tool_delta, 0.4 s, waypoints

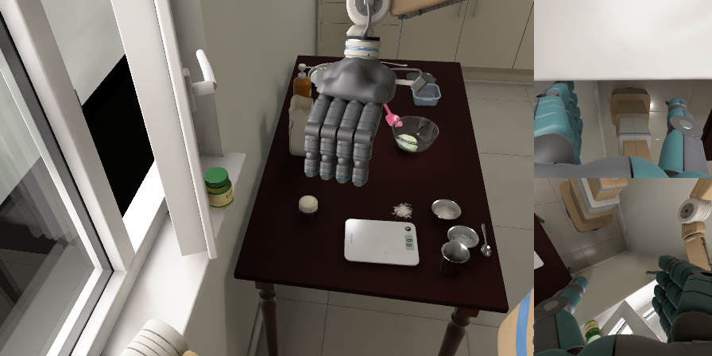R 117 569 665, -12 88 -46, -43 -47 -77, 122, tips 0 -77 181, 43 71 184, 14 71 184, -14 71 184, -43 71 184. L -187 874 320, 0 100 0, 19 0 98, 156, tips 0 97 180, 43 -93 183, 14 -93 183, -14 -93 183, -43 -93 183. Camera 1937, -4 67 74, 100 5 0

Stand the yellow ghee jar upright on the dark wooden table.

R414499554445491555467t500517500i500482500m500482500r500482500l500482500 L499500500500500500500
